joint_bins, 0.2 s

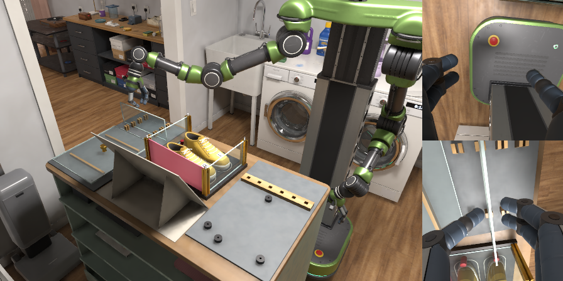R joints 58 58 54 26 -93 128, 474 -789 1031, -16 0 -99, -99 0 16, 20, tips 0 -19 145, 12 18 146, -12 18 147. L joints -5 -34 95 45 -65 75, 186 140 587, 0 0 -100, 0 -100 0, 83, tips 0 51 145, 12 -49 147, -12 -50 146. Torso joints 598. Base. Camera 1414 319 1748, -68 -49 -55, -59 81 0

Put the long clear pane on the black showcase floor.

128 124 124 128 135 124 41 128 128 128 128 128 128 128 128 128 128 128 128 128 128 128 169 128 128 128 128 128 128 128 128 128 128 128 128 128
